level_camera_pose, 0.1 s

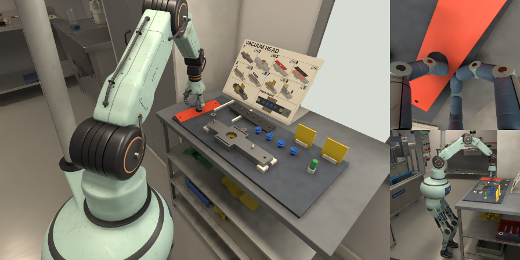R -8 574 913, 0 100 0, -55 0 83, 8, tips 0 -18 133, 8 6 129, -6 6 130. Base. Camera 597, -1 62 79, 100 2 0
R498644478500600500445500583008t500500500i500500500m500500500 B500500500

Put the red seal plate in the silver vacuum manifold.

R498641478500600500445500583000t500507495i497497497m504496496
